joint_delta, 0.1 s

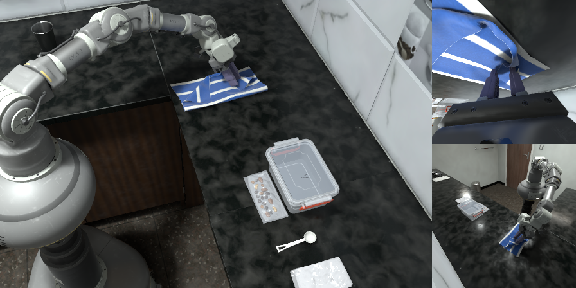R joints 2 82 -35 44 5 48 70, 695 -280 20, 8 -52 -85, 98 19 -3, 26. Torso joints 174. Camera -371 -772 1082, 56 30 -77, 48 -88 1

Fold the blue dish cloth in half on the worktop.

R502504500490500506502490
